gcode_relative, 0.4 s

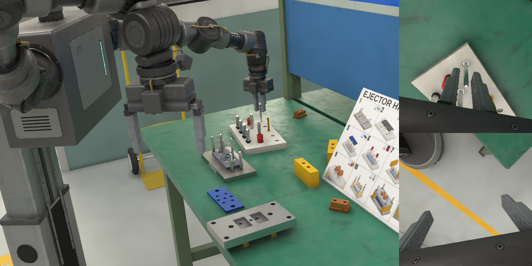R 411 -389 1221, 0 0 -100, 99 -13 0, 110. L 486 724 901, 0 0 -100, 88 -48 0, 20. Base. Camera 646 -1220 1568, -19 91 -36, 98 16 -11

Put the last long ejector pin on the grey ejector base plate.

T2 G91 G1 X-0.4 Y-0.3 Z-0.4 A-0.1 B0.1 C0.0 S0.0
